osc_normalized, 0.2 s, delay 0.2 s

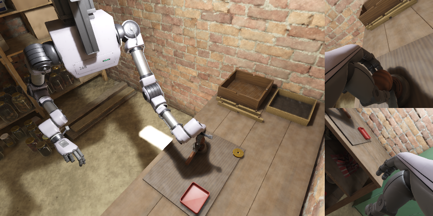R 292 -278 141, 35 -6 -93, 82 51 28, 68, tips 15 5 125, 24 89 126, 5 88 125, -11 40 66, -27 37 60. L 507 358 98, 1 0 -100, 59 -81 0, 44, tips 14 -17 124, 23 -76 126, 5 -76 125, -12 -43 56, -28 -40 51. Base. Camera 1040 -136 982, -67 34 -66, 51 86 -8

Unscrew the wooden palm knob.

[0.000, 0.000, 0.000, 0.000, 0.000, 0.000, -0.41, 0.000, 0.000, 0.000, 0.000, 0.000, 0.000, 0.000, 0.000, 0.000, 0.000, 0.000, 0.000, 0.000, 0.000, 0.000, -0.002, 0.003, -0.001, 0.006, 0.004, 0.046, -0.02, -0.004, 0.019, 0.000, 0.001, -0.022, 0.001, 0.000, -0.014, 0.000, 0.000, 0.000, 0.000, 0.000, 0.000, 0.000, 0.000, 0.000, 0.000]
